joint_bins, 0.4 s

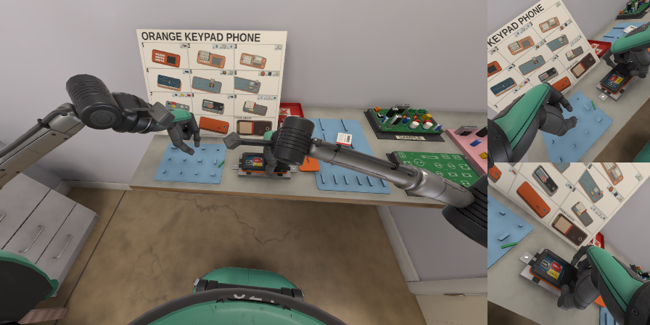R joints 63 36 -72 125 28 -93 76, 438 -33 29, 0 2 -100, 100 2 0, 28, tips 17 18 107, 16 77 108, 6 45 63, -10 43 57, -22 42 51. L joints 29 63 -23 134 59 -72 38, 427 167 89, -5 -18 -98, -96 29 -1, 4, tips 15 -33 124, 16 -60 125, 6 -44 74, -10 -40 66, -21 -39 60. Torso joints 241. Base. Head 5 46. Camera 134 7 430, 59 6 -80, 8 -100 -1

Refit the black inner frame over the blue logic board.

126 128 126 126 125 131 129 35 128 128 128 128 128 128 128 128 128 128 128 128 128 128 128 128 128 128 128 128 128 128 10 128 128 128 128 128 128 128 128 128 128 128 128 128 128 128 128 128 128 128 128 128
